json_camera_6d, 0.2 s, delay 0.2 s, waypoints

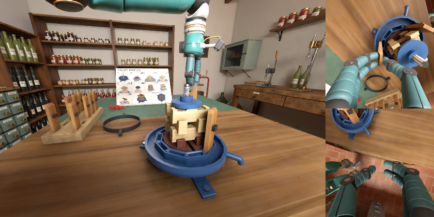R 334 2 128, -23 78 59, 86 -13 49, 17, tips 0 -18 146, 12 17 147, -12 17 147. L 91 -73 391, 0 95 30, -39 27 -88, 5, tips 0 12 145, 12 -10 146, -12 -10 147. Base. Head 24 17. Camera 242, 0 -96 -30
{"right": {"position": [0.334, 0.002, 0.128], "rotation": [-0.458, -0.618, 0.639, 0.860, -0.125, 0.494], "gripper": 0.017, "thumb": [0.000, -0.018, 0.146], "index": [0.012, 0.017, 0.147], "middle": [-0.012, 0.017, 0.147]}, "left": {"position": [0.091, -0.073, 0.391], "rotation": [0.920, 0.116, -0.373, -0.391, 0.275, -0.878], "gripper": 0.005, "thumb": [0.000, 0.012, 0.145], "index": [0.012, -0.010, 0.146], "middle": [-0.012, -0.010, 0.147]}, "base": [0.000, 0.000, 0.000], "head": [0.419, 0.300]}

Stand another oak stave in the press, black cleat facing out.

{"right": {"position": [0.334, 0.002, 0.128], "rotation": [-0.446, -0.616, 0.649, 0.868, -0.120, 0.483], "gripper": 0.017, "thumb": [0.000, -0.017, 0.146], "index": [0.012, 0.017, 0.147], "middle": [-0.012, 0.016, 0.147]}, "left": {"position": [0.088, -0.060, 0.381], "rotation": [0.921, 0.116, -0.373, -0.390, 0.275, -0.879], "gripper": 0.000, "thumb": [0.000, -0.002, 0.139], "index": [0.012, -0.001, 0.142], "middle": [-0.012, 0.000, 0.142]}, "base": [0.000, 0.000, 0.000], "head": [0.417, 0.300]}
